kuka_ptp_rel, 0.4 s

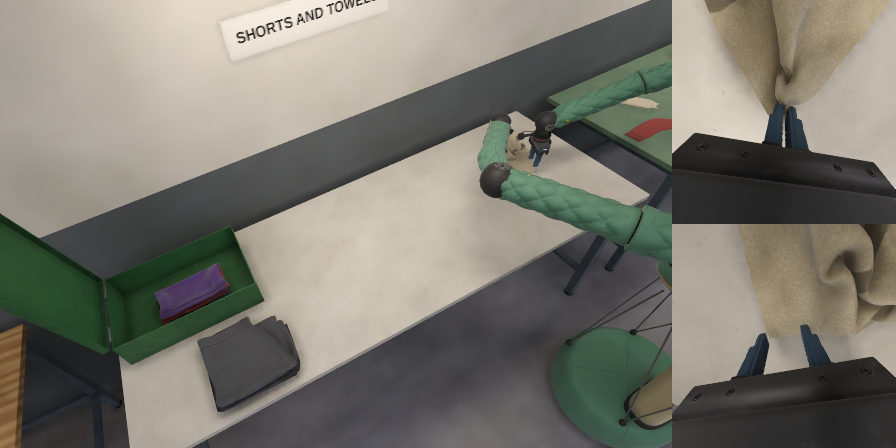R joints 100 23 -120 90 -80 64 -4, 833 -37 52, -1 0 -100, 91 -41 -1, 45. L joints 89 29 -102 78 -89 77 -48, 924 132 60, 0 1 -100, -99 12 0, 6. Torso joints 679. Base. Camera -96 1289 1317, 63 -22 -75, -44 -89 -11

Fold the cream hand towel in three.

R: PTP_REL {A1 -1.15, A2 -0.88, A3 -1.49, A4 -0.90, A5 -0.73, A6 -2.05, A7 0.19}
L: PTP_REL {A1 0.09, A2 -0.01, A3 0.09, A4 0.01, A5 0.08, A6 0.10, A7 0.85}
L: GRIP(7.3)
SET_torso({t1 -2.6})
